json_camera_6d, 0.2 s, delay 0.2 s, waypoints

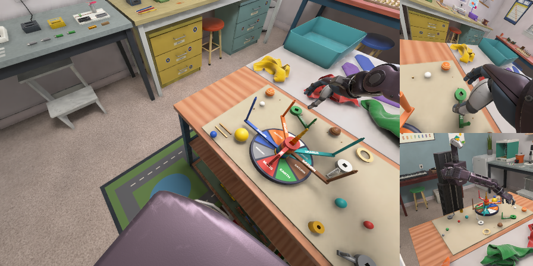R 389 -120 532, -25 46 85, 26 -82 51, 56, tips 13 5 104, 20 74 106, 5 74 105, -9 34 56, -18 33 50. Base. Camera 515, 0 -53 -85
{"arm": {"position": [0.389, -0.120, 0.532], "rotation": [-0.932, -0.353, -0.083, 0.264, -0.816, 0.514], "gripper": 0.056, "thumb": [0.013, 0.005, 0.104], "index": [0.020, 0.074, 0.106], "middle": [0.005, 0.074, 0.105], "ring": [-0.009, 0.034, 0.056], "little": [-0.018, 0.033, 0.050]}, "base": [0.000, 0.000, 0.000]}

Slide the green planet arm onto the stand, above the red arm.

{"arm": {"position": [0.398, -0.120, 0.559], "rotation": [-0.859, -0.512, 0.023, 0.461, -0.751, 0.473], "gripper": 0.056, "thumb": [0.013, 0.005, 0.104], "index": [0.020, 0.073, 0.106], "middle": [0.005, 0.074, 0.105], "ring": [-0.009, 0.034, 0.055], "little": [-0.018, 0.032, 0.049]}, "base": [0.000, 0.000, 0.001]}
